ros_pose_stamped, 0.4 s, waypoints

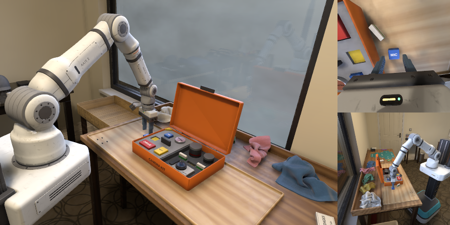R 617 -101 58, 0 0 -100, 52 86 0, 50. Camera -399 -601 645, 86 33 -39, 37 -93 5
pose: {position: {x: 0.6172, y: -0.1009, z: 0.0582}, orientation: {x: -0.268, y: -0.963, z: 0.000, w: 0.002}}
gripper: {position: 0.0498}

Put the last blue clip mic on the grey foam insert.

pose: {position: {x: 0.6172, y: -0.1006, z: 0.0302}, orientation: {x: -0.268, y: -0.963, z: 0.001, w: -0.001}}
gripper: {position: 0.0098}
